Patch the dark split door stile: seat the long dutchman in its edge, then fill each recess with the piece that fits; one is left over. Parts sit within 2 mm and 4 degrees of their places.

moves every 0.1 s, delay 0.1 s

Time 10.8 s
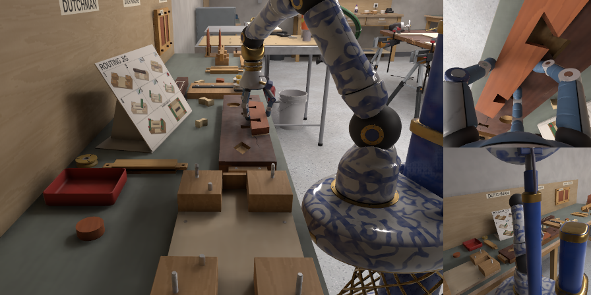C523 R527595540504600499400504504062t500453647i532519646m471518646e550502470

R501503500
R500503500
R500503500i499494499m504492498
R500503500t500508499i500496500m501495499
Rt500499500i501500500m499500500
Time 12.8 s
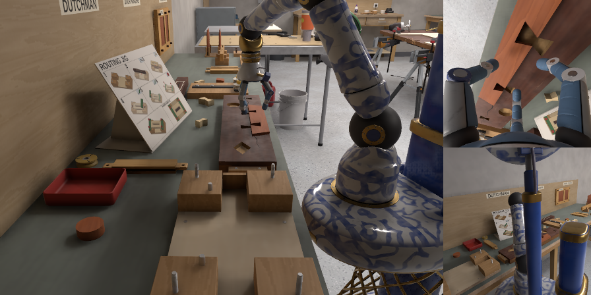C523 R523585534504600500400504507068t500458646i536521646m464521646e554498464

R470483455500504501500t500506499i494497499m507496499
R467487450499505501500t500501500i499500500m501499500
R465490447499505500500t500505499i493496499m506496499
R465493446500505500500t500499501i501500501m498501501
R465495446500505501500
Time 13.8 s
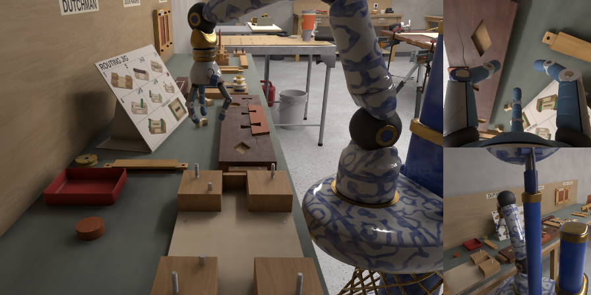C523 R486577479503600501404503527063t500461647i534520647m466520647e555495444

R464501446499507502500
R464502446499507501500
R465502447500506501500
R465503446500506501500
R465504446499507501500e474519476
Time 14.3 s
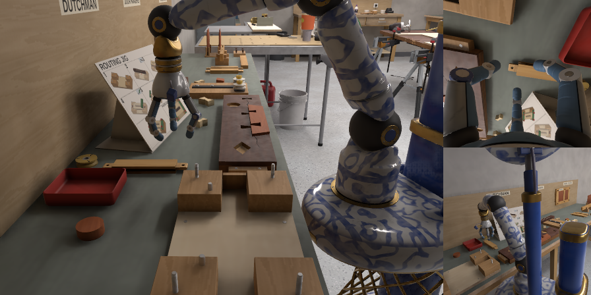C523 R468578453502600501407501537063t500461646i534520647m466520647e547499437

R464505447499507501500
R464506446500506501500
R464508447500505501500
R464510448499505502500
R465513450499505502500
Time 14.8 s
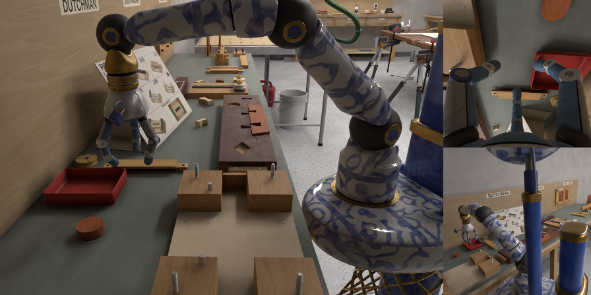C523 R449581424502600501412501547063t500461646i534520647m466520647e531513424

R467516453499505501500
R471519458499504501500
R477522468499504501500
R485523479500503501500e473562506
R491523489499502501500
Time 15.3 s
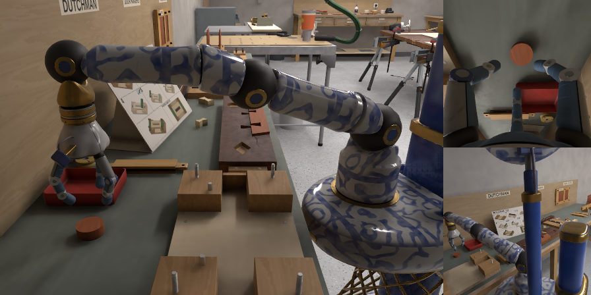C523 R434591402500600501416500555063t500461646i534520647m466520647e513541419

R495519495
R498509498e497507500
R498503500500500500500e495515504
Re496510503
hold
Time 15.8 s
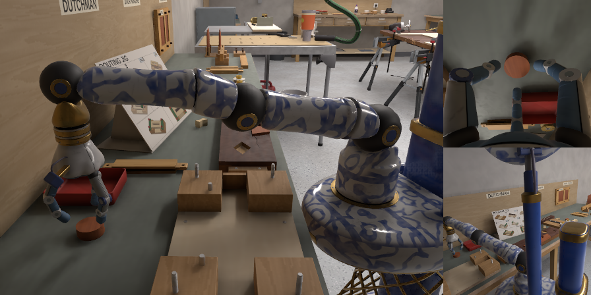C523 R432598399500600501417500556063t500461646i534520647m466520647e509553420

hold
hold
R500509501e505487493
R500518501
R501519500
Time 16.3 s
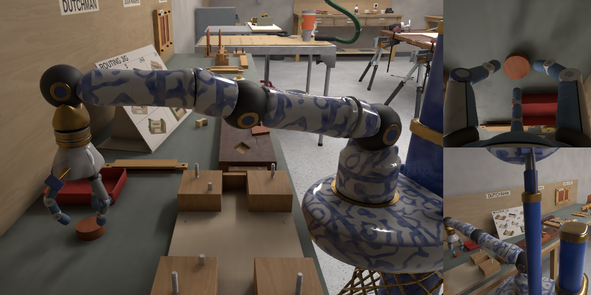C523 R432600400500600500417500556063t500461646i534520647m466520647e510551419

R500514500
R500508500
hold
hold
Rt500503500i498499500m503498500
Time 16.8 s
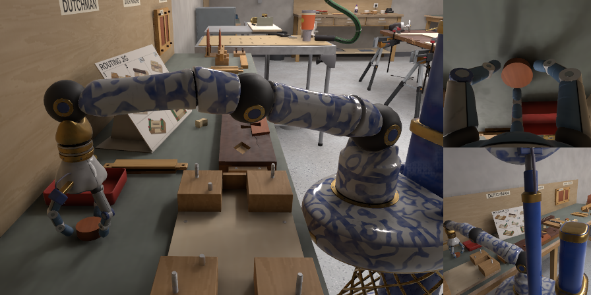C523 R432606400500600500417500556063t500461646i534520647m466520647e512547416

Rt500505500i496498500m505497500
hold
Rt500505500i496497500m505497500
Rt500505500i496497500m505497500
Rt500505500i496498500m505497500
Rt500501499i498499499m502499499
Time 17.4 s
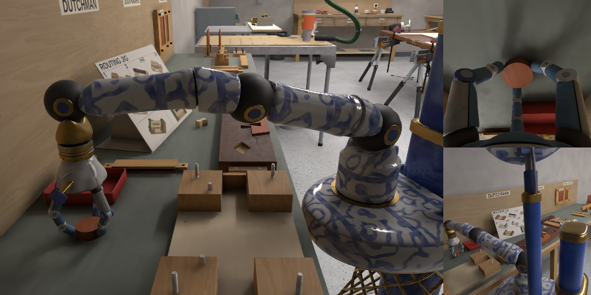C523 R432606400500600500417500556051t500467647i530517647m471516647e512547416

Rt500504499i494497498m506496498
Rt500508498i490494497m511494496
Rt500509497i489493496m512493495
hold
Rm511494496
hold
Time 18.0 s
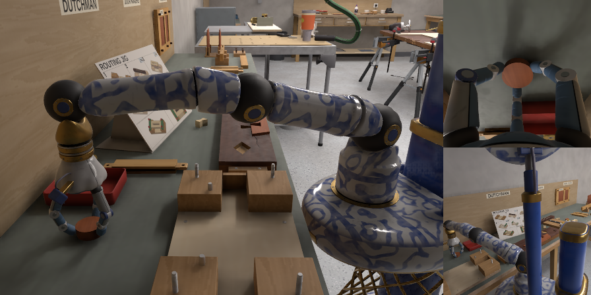C523 R432606400500600501417500556048t500468646i529516646m473515646e512547416

hold
R501491500
R503483500500501500500
R514476501500503500500
R528472501500504500500
R543464501500506500500
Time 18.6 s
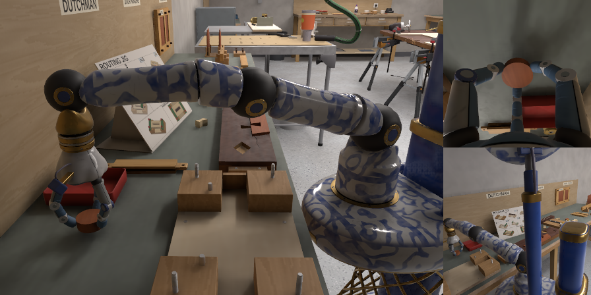C523 R434600400500600500418500557048t500468646i529516646m473515646e514541416

R551461503500509500500
R553462504500510499500
R550464503500510499500
R539472502501509499500
R527482501501508499500
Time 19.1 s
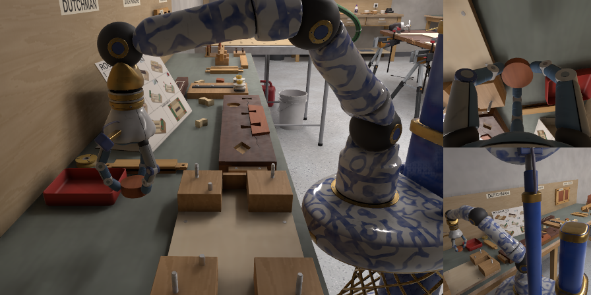C523 R462579401499600499429500570048t500468646i529516646m473515646e544507414

R513491501e511493499
Re503500497
hold
Ri488495497m510493497
hold
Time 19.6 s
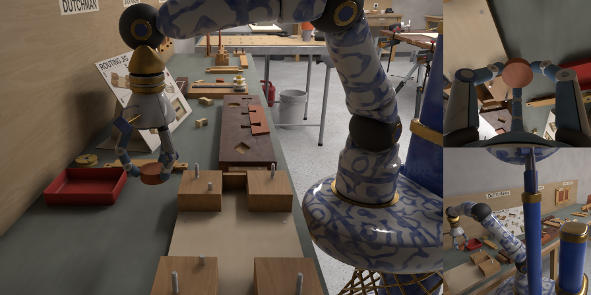C523 R467576401500600500433500574048t500468646i529516646m473515646e547505414

B494498500
B488496500
Ri490493496m511494496 B486496500
hold
B498497500
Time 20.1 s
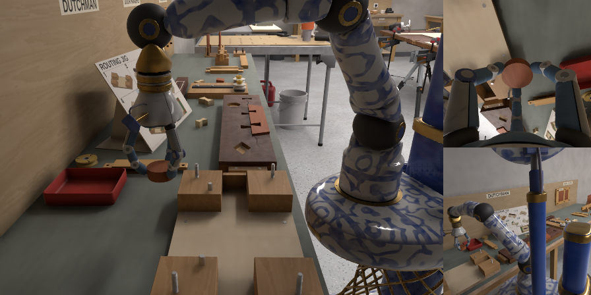C523 R470576404500600500432500574048t500468646i528517646m472515647e550505416

B499494500
B497489500
B495485500
B494482500
B492478500
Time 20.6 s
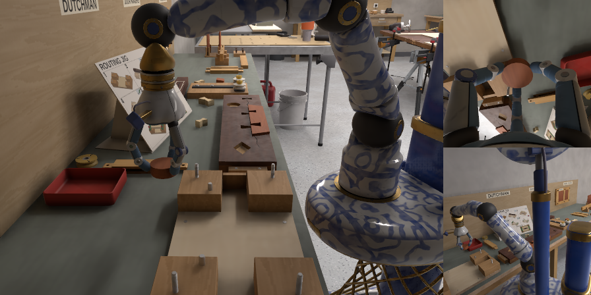C523 R470576408500600500432500574048t500468646i528516646m473515646e551505421

B491474500
B490471500
B489467500
B488463500
B487461500
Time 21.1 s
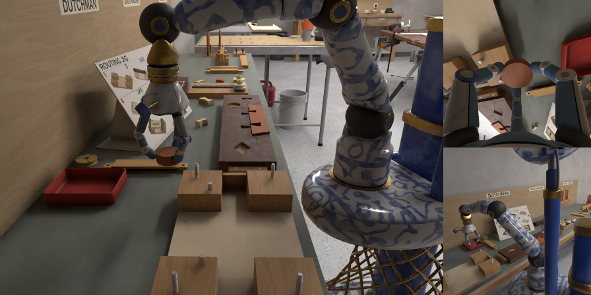C523 R471576425500600500432500574048t500468646i528516646m473515646e551505440

B486458500
B485455500
B484453500
B483451500
B483449501
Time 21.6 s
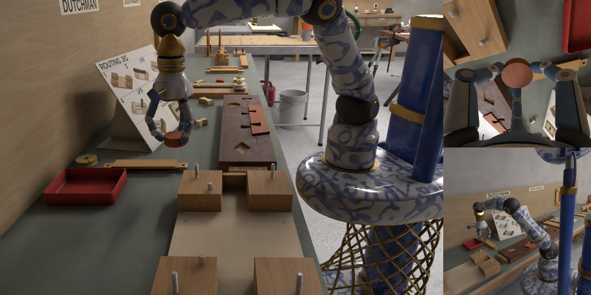C523 R472576448500600500432500574048t500468646i528516646m473515646e552505460

B482447501
B482446500
B481445500
B481444500
B481443500
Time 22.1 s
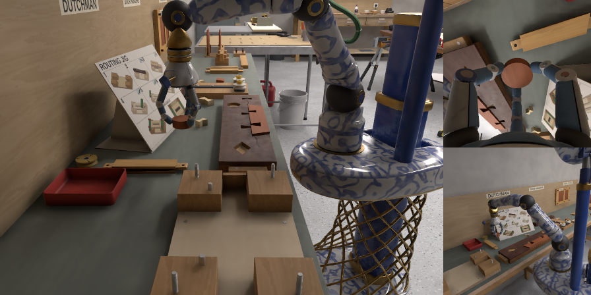C523 R473576481500600500432500574048t500468646i528516646m473515646e553505497

B481444500
B481444500
B481444500
B481444500
B482445500
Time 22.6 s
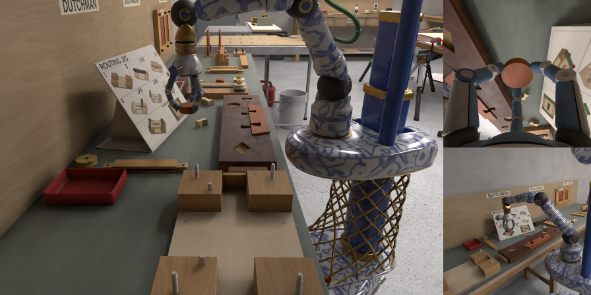C523 R474576510500600500432500574048t500468646i528516646m473515646e554505522

B482446500
B483449500
B483451501
B484452501
B485455500
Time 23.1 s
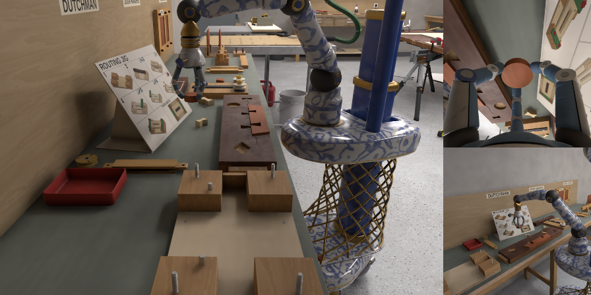C523 R475576542500600500432500574048t500468646i528516646m473515646e555505557

B485457500
B486460500
B487462500
B489465500
Ri490493497m511495497 B490469500
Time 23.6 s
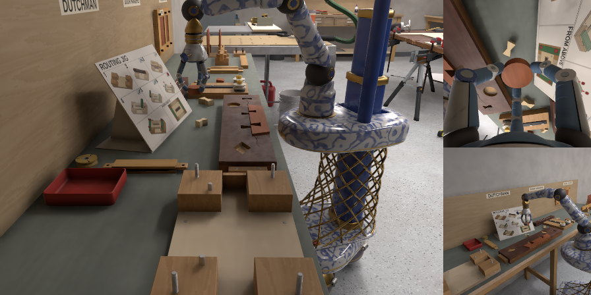C523 R475576563500600500432500574048t500468646i528516646m473515646e556505576

B491473500
B491476500
B493480500
B495484500
B496489500
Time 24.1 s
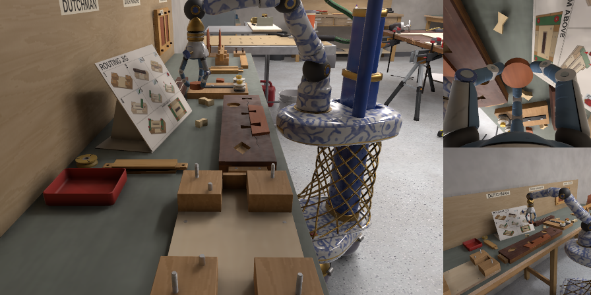C523 R476576579500600500432500574048t500468646i529516646m473516647e556505592

B497493500
B499496500
hold
hold
hold
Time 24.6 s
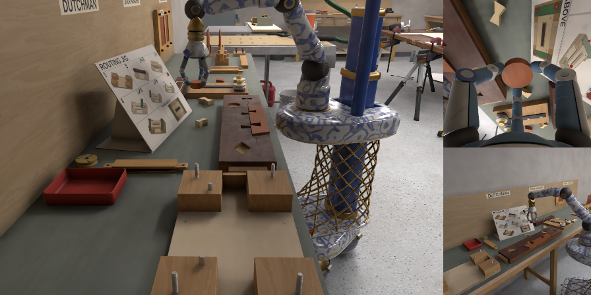C523 R476576582500600500432500574048t500468646i529516646m473516647e556505594

hold
hold
R511504502500503500500m510493496
R525509504500507500500
R541513507500510501500
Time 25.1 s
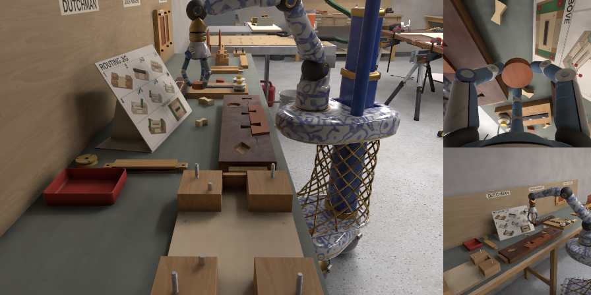C523 R481578583500600500436500577048t500468646i529516646m473515646e561503595

R552518509500511501500
R558522509499511500500
R554523509499510499500
R540521507500508499500
R525517504501505499500
